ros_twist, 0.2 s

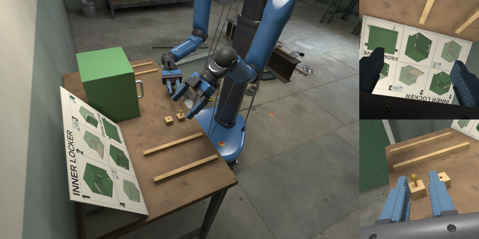R 471 48 881, 49 84 -21, 86 -50 0, 30. L 578 217 976, 70 -15 -70, 20 98 -1, 94. Base. Camera 962 618 1477, -48 -51 -72, -76 65 4

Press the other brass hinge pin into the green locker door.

right_twist: {linear: {x: 0.013, y: 0.146, z: -0.040}, angular: {x: 0.00, y: 0.00, z: -0.02}}
right_gripper: {position: 0.030}
left_twist: {linear: {x: 0.000, y: 0.000, z: 0.000}, angular: {x: 0.00, y: 0.00, z: 0.00}}
left_gripper: {position: 0.094}
cmd_vel: {linear: {x: 0.000, y: 0.000}, angular: {z: 0.00}}
